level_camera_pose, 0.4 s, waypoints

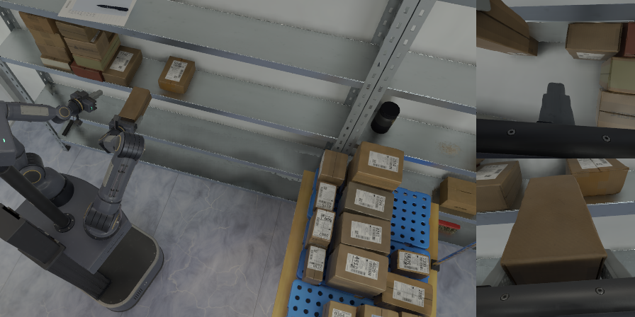R -478 1509 1065, 25 35 90, 96 -1 -26, 84. L -612 1408 1122, 49 34 80, -85 1 52, 0. Base. Camera 2583, 2 87 49, 100 -2 0
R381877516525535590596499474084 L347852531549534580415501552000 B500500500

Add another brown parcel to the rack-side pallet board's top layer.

R382877515525534591597500474078 L348852530549534580415501552000 B494409394
